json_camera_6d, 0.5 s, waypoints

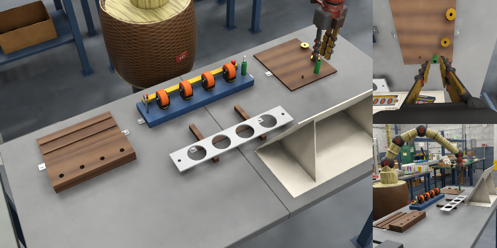R 454 -238 1413, 4 68 73, 88 -37 29, 28. Camera 992, -5 -68 -73
{"arm": {"position": [0.454, -0.238, 1.413], "rotation": [-0.466, -0.637, 0.614, 0.884, -0.369, 0.288], "gripper": 0.028}}

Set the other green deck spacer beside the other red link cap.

{"arm": {"position": [0.455, -0.215, 1.438], "rotation": [-0.466, -0.636, 0.615, 0.884, -0.369, 0.288], "gripper": 0.028}}
